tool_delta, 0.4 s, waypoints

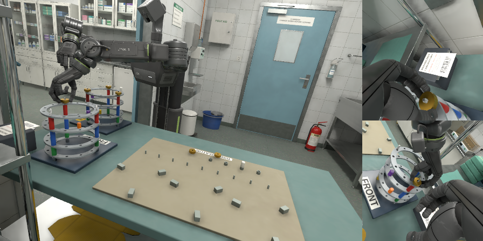R -439 141 860, 0 100 0, 19 0 -98, 30, tips 13 18 105, 20 61 105, 5 61 105, -8 34 55, -18 33 50. L -391 218 710, 1 100 0, 84 -1 54, 24, tips 13 -22 104, 20 -58 105, 6 -58 105, -8 -34 55, -18 -33 50. Base. Camera 400, 4 33 94, 99 -13 0

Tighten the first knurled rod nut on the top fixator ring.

R500500500500500500501t500500500i500500500m500500500r500500499l500500500 L499498499501501477495t500495499i500502500m500505499r500501499l500500500 B500500500
